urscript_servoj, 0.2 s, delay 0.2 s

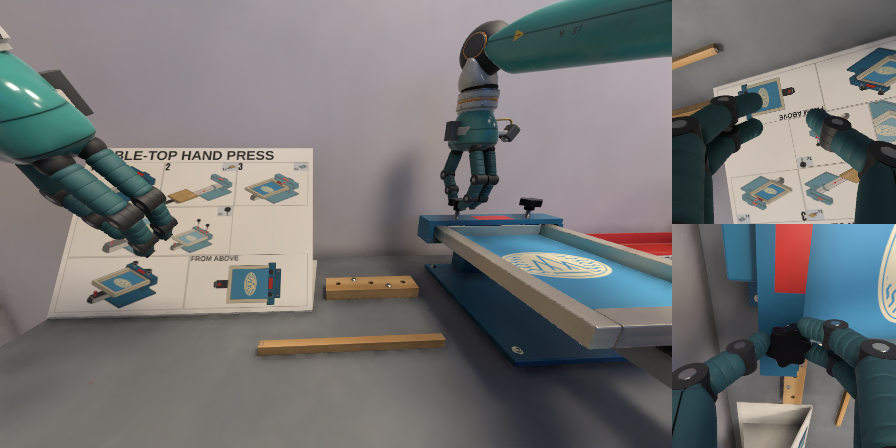R joints 90 50 -60 61 -95 98 24, 603 -261 993, 0 1 -100, -100 -10 0, 23, tips 0 -19 145, 12 18 146, -12 23 146. L joints 65 71 -42 135 68 -87 -37, 432 192 996, 45 -11 -88, 36 93 7, 34, tips 0 26 145, 12 -25 146, -12 -25 146. Torso joints 473. Base. Camera 202 -6 1070, 96 -5 -29, -5 -100 0
servoj([1.5680, 0.8719, -1.0490, 1.0568, -1.6517, 1.7081, 0.4114]) # right
rq_move(209) # right
set_thumb([0.000, -0.019, 0.145]) # right
set_index([0.012, 0.018, 0.146]) # right
set_middle([-0.012, 0.023, 0.146]) # right
servoj([1.1351, 1.2457, -0.7339, 2.3601, 1.1812, -1.5122, -0.6490]) # left
rq_move(186) # left
set_thumb([0.000, 0.026, 0.145]) # left
set_index([0.012, -0.025, 0.146]) # left
set_middle([-0.012, -0.025, 0.146]) # left
set_torso([0.473])
set_base([0.000, 0.000, 0.0000])

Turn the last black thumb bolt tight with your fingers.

servoj([1.5563, 0.8746, -1.0293, 1.0780, -1.6538, 1.7141, 1.3908]) # right
rq_move(239) # right
set_thumb([0.000, 0.010, 0.130]) # right
set_index([0.012, -0.005, 0.135]) # right
set_middle([-0.012, 0.002, 0.138]) # right
servoj([1.1320, 1.2489, -0.7324, 2.3604, 1.1818, -1.5088, -0.6510]) # left
set_index([0.012, -0.024, 0.146]) # left
set_middle([-0.012, -0.024, 0.146]) # left
set_base([0.000, 0.000, 0.0006])
